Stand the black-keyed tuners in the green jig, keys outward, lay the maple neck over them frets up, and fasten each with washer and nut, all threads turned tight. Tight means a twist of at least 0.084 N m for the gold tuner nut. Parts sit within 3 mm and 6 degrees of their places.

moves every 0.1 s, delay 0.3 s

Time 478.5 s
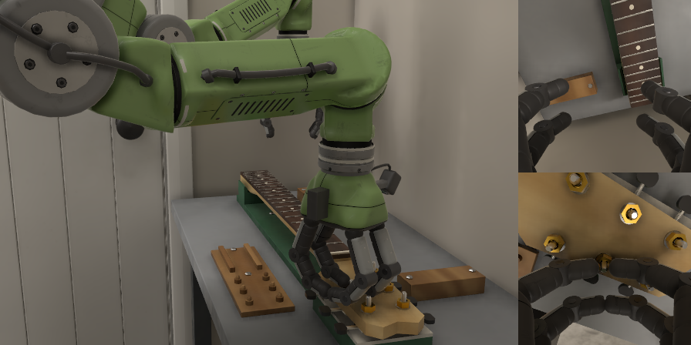C514 R522577412499600500567500426007t519488631i518512631m482507630r482493630e457507372 L514552541500600500400500503066t519541646i518459646m482459646r482541646e459511491

R499500499500503500500
R498500500500505500500t501517488
R499500500500507500500
R499500501500509500500
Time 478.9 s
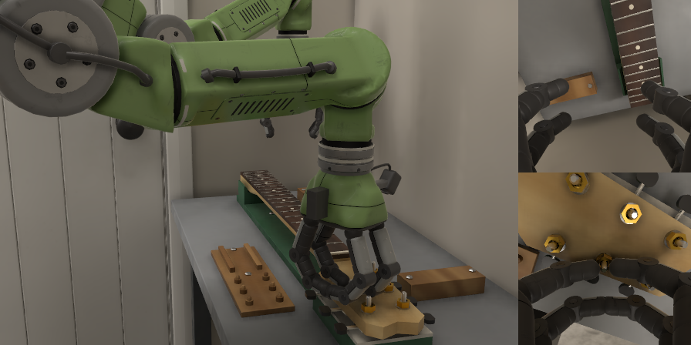C514 R522577412499600500566500425007t518489631i518512631m482505628r482495628e457507372 L514552541500600500400500503066t519541646i518459646m482459646r482541646e459511491

R498500501500510500500
R499500500500509500500
R499500500500508500500
R499500500500508499500
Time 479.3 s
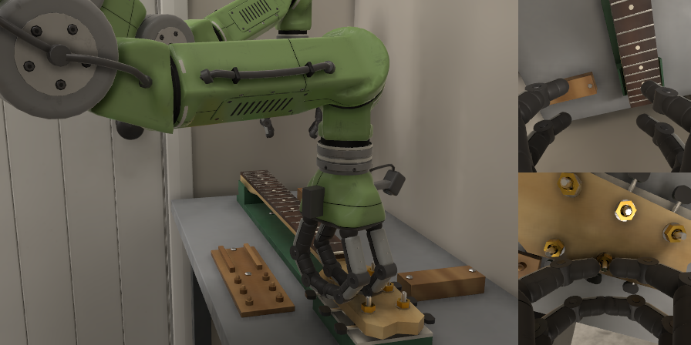C514 R522577412499600500558500418007t519489631i518512631m482505628r482494629e457507372 L514552541500600500400500503066t519541646i518459646m482459646r482541646e459511491

R499500500500508500500
R499500500500508500500
R499500500500508500500
R499500500500507500500
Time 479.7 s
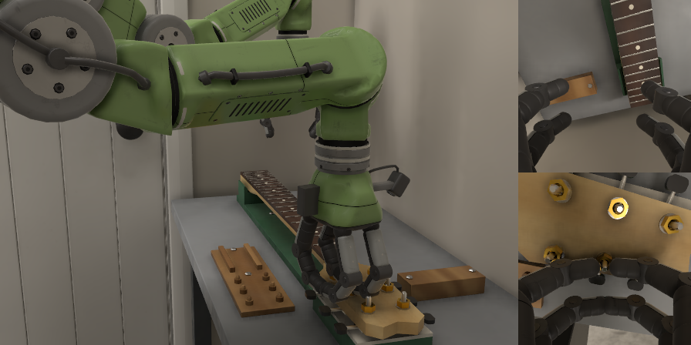C514 R522577413500600500547500412007t519489631i518512631m482505628r482494629e456507372 L514552541500600500400500503066t519541646i518459646m482459646r482541646e459511491

R499500500500507500500
R499500500500507500500
R499500500500507500500
R499500500500506500500
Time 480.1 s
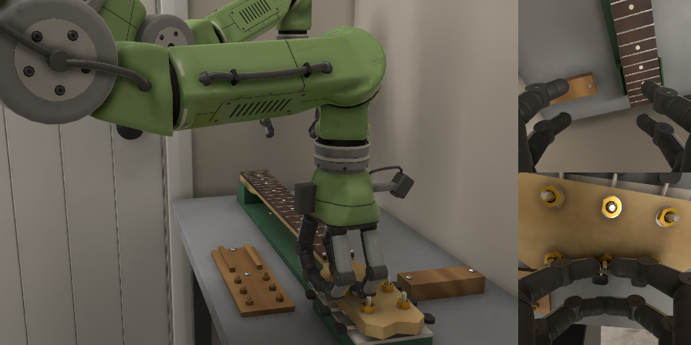C514 R521577413500600500537500407007t519489631i518512631m482505628r482494629e456508372 L514552541500600500400500503066t519541646i518459646m482459646r482541646e459511491

R499500500500506500500
R499500500500507500500
R499500500501507500500
R499500499501505500500
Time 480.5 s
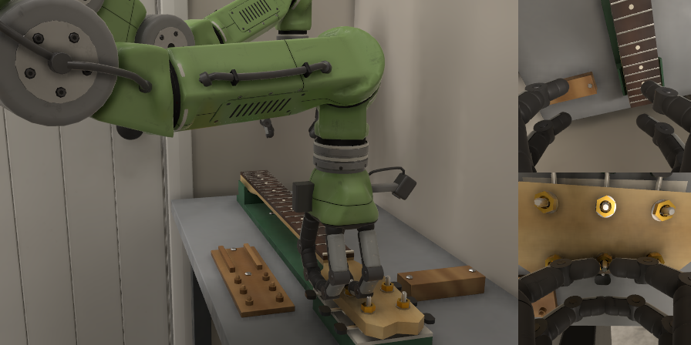C514 R521577414500600499528500404007t519489631i518512631m482505628r482494629e457508372 L514552541500600500400500503066t519541646i518459646m482459646r482541646e459511491

hold
hold
Rt500513491i500479486m500485490r500516489
Rt500505497i500492496m500494497r500506497
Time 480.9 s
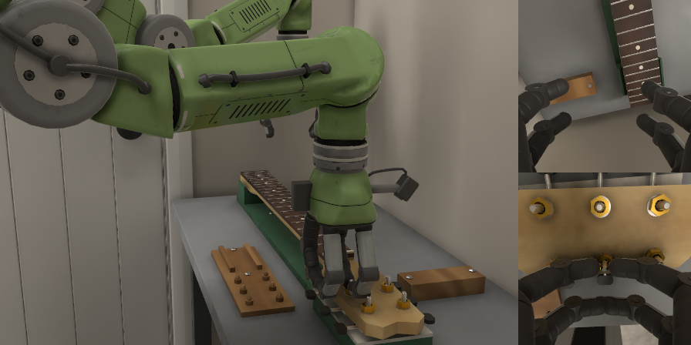C514 R521577414500600500521500402007t519489631i518512631m482505628r482494629e456509372 L514552541500600500400500503066t519541646i518459646m482459646r482541646e459511491

Rt500499500i500501500m500500501r500500501
R500500499t500498500m500501500r500499500
Rt500498500i500503500m500502499r500498499
Rt500497500i500503500m500502499r500498499
Rt500496500i500506501m500503500r500497500
Rt500497500i500507501m500503500r500497500
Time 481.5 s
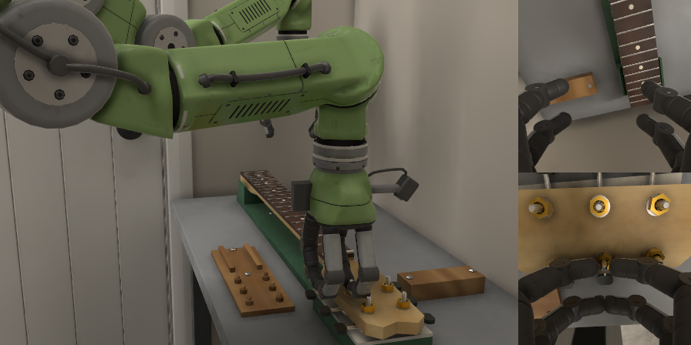C514 R521577414500600500521500402008t519488631i518512631m482506630r482493630e456509372 L514552541500600500400500503066t519541646i518459646m482459646r482541646e459511491

R499500499t500497500i500507501
Rt500497501i500507501
Rt500496501i500508502
hold
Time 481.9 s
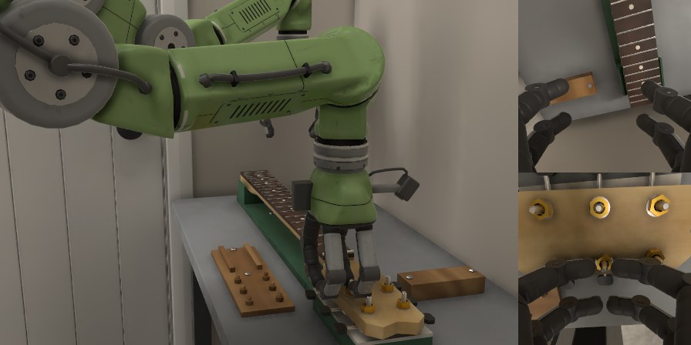C514 R521577414500600500520500402012t519486631i518514630m482509629r482490629e457509372 L514552541500600500400500503066t519541646i518459646m482459646r482541646e459511491

Ri500508503
R499498499t500495502i500509503
R499494498i500509503
R500489497500498500500
R501485494500493500500t500500501i500502501m500501500r500499500
R504486484500480500500t500503499i500494499m500503501r500497501
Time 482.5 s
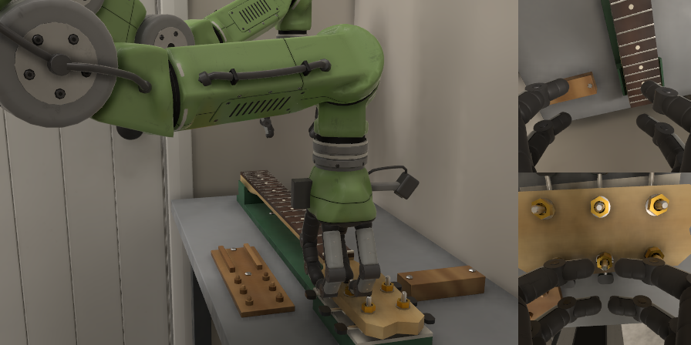C514 R521577414500600500520500402016t519485630i518516631m482510629r482489629e456509372 L514552541500600500400500503066t519541646i518459646m482459646r482541646e459511491

R508489474500467500500i500493498m500504501
R508499472500464501500t499503499i500493498m500503502e499499498
R507509476500469500500m500502501r500498501e500503499
R505513485499482500500
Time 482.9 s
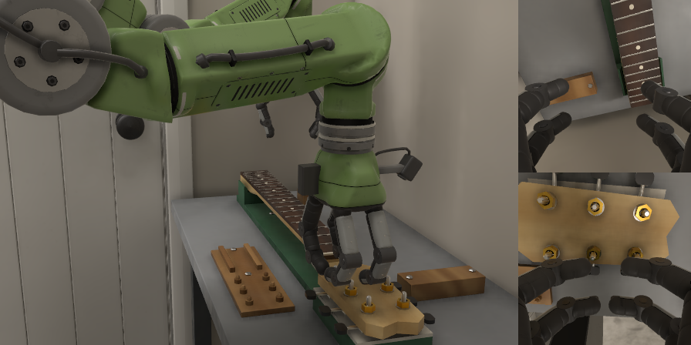C514 R523571409500600500541500409021t519483632i518520632m482512629r482488629e456506372 L514552541500600500400500503066t519541646i518459646m482459646r482541646e459511491

R501514495499494500500
R499511499
R499507500500500499500
hold
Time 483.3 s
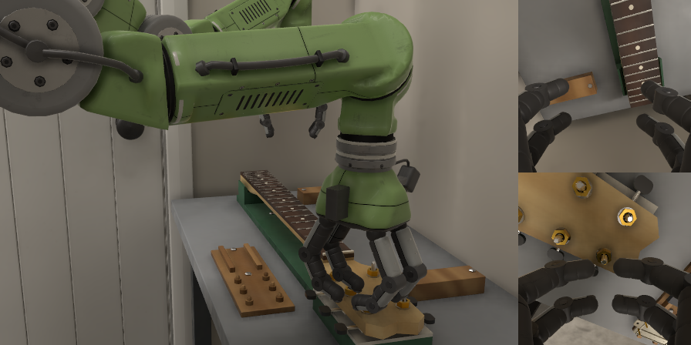C514 R526575401499600500571500429014t518485631i518515631m482514630r482486630e455506371 L514552540500600500400500503066t519541646i518459646m482459646r482541646e459511492

R499500499
hold
hold
R499500498
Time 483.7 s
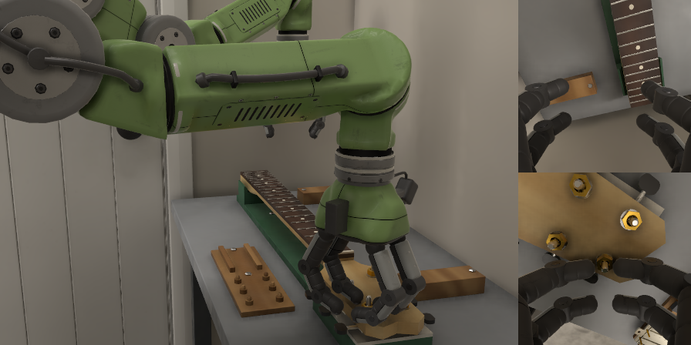C514 R526577401500600499571500430014t518485631i518515631m482514630r482485630e455507371 L514552541500600500400500503066t519541646i518459646m482459646r482541646e459511492

R498500497
hold
hold
hold
Rt500505499i500495499m500495500r500505500
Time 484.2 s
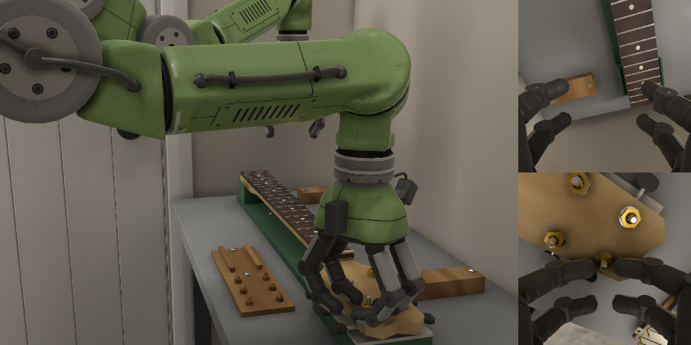C514 R525577401500600499571500430014t518485631i518515631m482514630r482485630e455507371 L514552541500600500400500503066t519541646i518459646m482459646r482541646e459511492

hold
Rt500505500i500495500r500505500
Rt500499500i500498500m500495500r500505500
Ri500500499m500495500r500505500
Ri500500499m500495500r500505500
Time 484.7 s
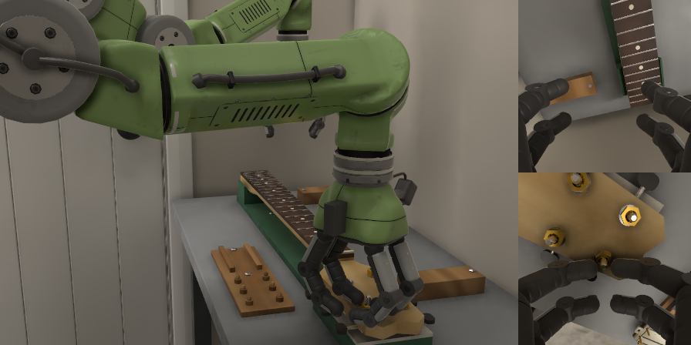C514 R525577401500600499571500430008t518488631i518512630m482511630r482488631e455507371 L514552541500600500400500503066t519541646i518459646m482459646r482541646e459511492

Rt500504498i500494497m500497497r500504497
Rt500511494i500485492m500488491r500513491
Rt500516490i500477485m500480484r500520484
Rt501517488i500475482m500479484r500521483
